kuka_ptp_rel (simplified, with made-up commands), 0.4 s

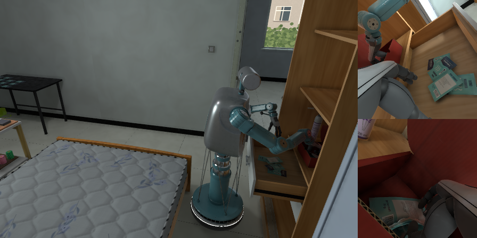R joints 65 4 -61 65 20 -65 46, 644 -7 171, 7 1 -100, 99 15 7, 18, tips 17 24 106, 17 70 108, 6 43 74. L joints 17 44 -11 127 67 -82 -24, 390 214 202, 0 0 -100, -47 88 0, 96, tips 15 12 123, 21 -106 124, 4 -106 125. Torso joints 283. Base. Camera -20 -1565 1118, -19 88 -44, 98 22 1

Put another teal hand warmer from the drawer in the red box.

R: PTP_REL {A1 3.37, A2 2.59, A3 2.50, A4 6.48, A5 6.26, A6 -5.22, A7 -6.34}
R: GRIP(34.8)
R: SET_thumb({thumb_x -2.1, thumb_y -13.6, thumb_z 9.2})
R: SET_index({index_x -1.8, index_y 14.2, index_z 9.0})
